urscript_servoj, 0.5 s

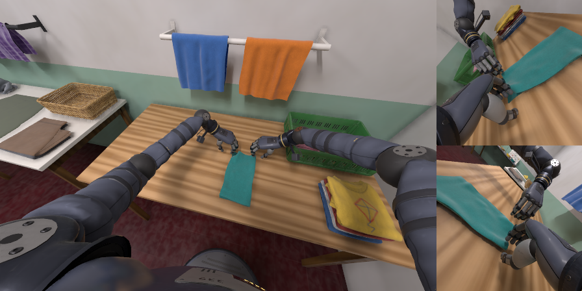R joints 84 20 -124 53 -10 46 77, 620 -69 41, 7 19 -98, -2 98 19, 28, tips 15 25 124, 21 68 125, 4 68 125, -13 69 122, -27 71 109. L joints 50 20 -43 63 80 -75 -69, 607 91 49, 7 -7 -100, -1 100 -7, 34, tips 15 -22 124, 21 -71 125, 4 -72 125, -12 -72 122, -28 -74 109. Torso joints 696. Base. Head 14 48. Camera 127 19 626, 65 16 -74, 24 -97 0
servoj([1.4648, 0.3527, -2.1678, 0.9309, -0.1799, 0.8010, 1.3432]) # right
rq_move(180) # right
set_thumb([0.015, 0.025, 0.124]) # right
set_index([0.021, 0.068, 0.125]) # right
set_middle([0.004, 0.068, 0.125]) # right
set_ring([-0.013, 0.069, 0.122]) # right
set_little([-0.027, 0.071, 0.109]) # right
servoj([0.8675, 0.3542, -0.7531, 1.1025, 1.3909, -1.3008, -1.2075]) # left
rq_move(164) # left
set_thumb([0.015, -0.022, 0.124]) # left
set_index([0.021, -0.071, 0.125]) # left
set_middle([0.004, -0.072, 0.125]) # left
set_ring([-0.012, -0.072, 0.122]) # left
set_little([-0.028, -0.074, 0.109]) # left
set_torso([0.696])
set_base([0.000, 0.000, 0.0000])
set_head([0.2427, 0.8387])

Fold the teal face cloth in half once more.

servoj([1.4567, 0.3712, -2.1529, 0.9311, -0.1682, 0.8084, 1.3342]) # right
rq_move(193) # right
set_thumb([0.015, 0.028, 0.124]) # right
set_index([0.021, 0.066, 0.125]) # right
set_middle([0.004, 0.066, 0.125]) # right
set_ring([-0.013, 0.067, 0.122]) # right
set_little([-0.027, 0.069, 0.109]) # right
servoj([0.9111, 0.2923, -0.7786, 1.0450, 1.3697, -1.3110, -1.2175]) # left
rq_move(175) # left
set_thumb([0.015, -0.023, 0.124]) # left
set_index([0.021, -0.069, 0.125]) # left
set_middle([0.004, -0.071, 0.125]) # left
set_ring([-0.012, -0.071, 0.122]) # left
set_little([-0.028, -0.072, 0.109]) # left
set_base([0.000, 0.000, -0.0001])
set_head([0.2403, 0.8388])
